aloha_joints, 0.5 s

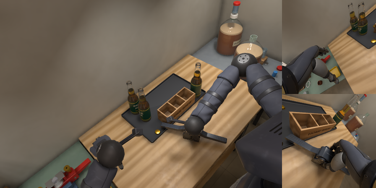R joints 98 27 -115 125 69 -102 157, 422 -153 69, 0 0 -100, 52 -86 0, 26, tips 15 20 125, 15 77 125, 6 44 74, -10 40 66, -21 39 59. L joints 77 60 -52 128 67 -98 59, 471 234 258, 0 0 -100, -100 0 0, 96, tips 15 12 123, 21 -106 124, 4 -106 125, -13 -107 122, -28 -104 102. Torso joints 586. Camera 89 279 944, 59 -33 -74, -60 -79 -13
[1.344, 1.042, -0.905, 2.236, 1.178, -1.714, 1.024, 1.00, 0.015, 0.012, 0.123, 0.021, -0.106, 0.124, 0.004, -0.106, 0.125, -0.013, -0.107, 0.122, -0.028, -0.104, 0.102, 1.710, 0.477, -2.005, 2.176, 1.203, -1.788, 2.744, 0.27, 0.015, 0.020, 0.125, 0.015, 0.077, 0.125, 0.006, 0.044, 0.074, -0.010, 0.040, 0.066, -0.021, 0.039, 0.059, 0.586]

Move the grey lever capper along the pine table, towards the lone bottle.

[1.346, 1.043, -0.903, 2.238, 1.181, -1.716, 1.024, 1.00, 0.015, 0.012, 0.123, 0.021, -0.106, 0.124, 0.004, -0.106, 0.125, -0.013, -0.107, 0.122, -0.028, -0.104, 0.102, 1.825, 0.515, -1.957, 2.235, 1.277, -1.796, 2.630, 0.05, 0.018, 0.055, 0.113, 0.019, 0.041, 0.114, 0.006, 0.044, 0.069, -0.010, 0.040, 0.061, -0.020, 0.040, 0.055, 0.585]
